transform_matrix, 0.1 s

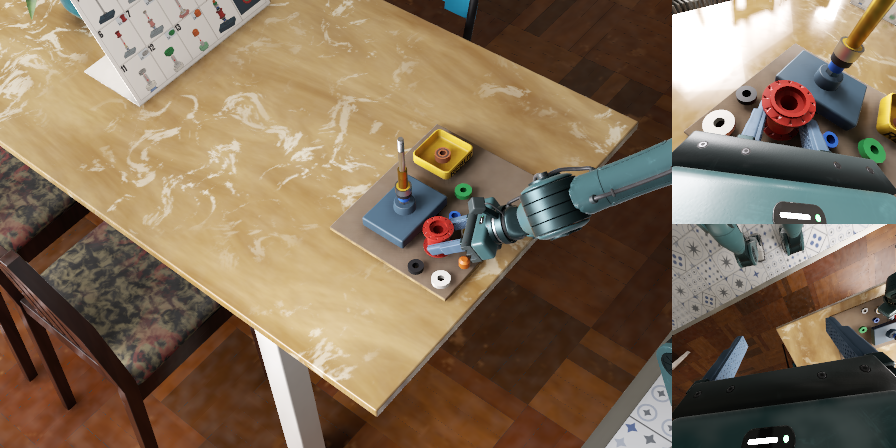R 286 40 364, 0 0 -100, 0 100 0, 110. L 468 480 34, 69 53 -50, 61 -79 0, 41. Camera -449 1240 1573, 54 -32 -78, -60 -79 -9
right matrix: -1.000 0.001 0.000 0.286 0.001 1.000 0.000 0.040 0.000 0.000 -1.000 0.364; gripper: 0.110
left matrix: 0.394 0.610 0.688 0.468 0.303 -0.793 0.529 0.480 0.868 0.000 -0.497 0.034; gripper: 0.041

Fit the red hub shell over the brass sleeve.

left matrix: 0.395 0.610 0.687 0.467 0.303 -0.793 0.529 0.480 0.867 -0.001 -0.498 0.034; gripper: 0.001
